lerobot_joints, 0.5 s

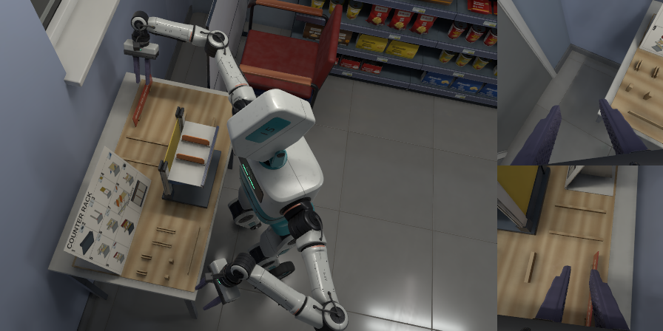R joints 34 97 -24 65 -65 100 -79, 351 -618 269, 21 34 -92, 82 -57 -2, 30. L joints 126 76 -105 132 -96 82 57, 440 304 289, 50 1 -86, 1 -100 0, 60. Torso joints 386. Base. Camera 490 534 1792, -23 -37 -90, -91 40 7
{"right_j1.pos": 34.2, "right_j2.pos": 97.0, "right_j3.pos": -24.0, "right_j4.pos": 65.2, "right_j5.pos": -65.3, "right_j6.pos": 99.5, "right_j7.pos": -78.8, "right_grip.pos": 23, "left_j1.pos": 125.6, "left_j2.pos": 75.9, "left_j3.pos": -105.3, "left_j4.pos": 131.7, "left_j5.pos": -95.9, "left_j6.pos": 82.0, "left_j7.pos": 56.6, "left_grip.pos": 47, "t1.pos": 385.5, "forward.pos": 0.0, "left.pos": 0.0, "turn_left.pos": 0.0}

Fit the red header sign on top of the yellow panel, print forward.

{"right_j1.pos": 35.9, "right_j2.pos": 80.6, "right_j3.pos": -22.2, "right_j4.pos": 52.7, "right_j5.pos": -83.2, "right_j6.pos": 96.8, "right_j7.pos": -86.2, "right_grip.pos": 23, "left_j1.pos": 125.7, "left_j2.pos": 76.0, "left_j3.pos": -105.3, "left_j4.pos": 131.8, "left_j5.pos": -95.9, "left_j6.pos": 82.1, "left_j7.pos": 56.6, "left_grip.pos": 47, "t1.pos": 385.5, "forward.pos": -0.2, "left.pos": 0.0, "turn_left.pos": 0.0}
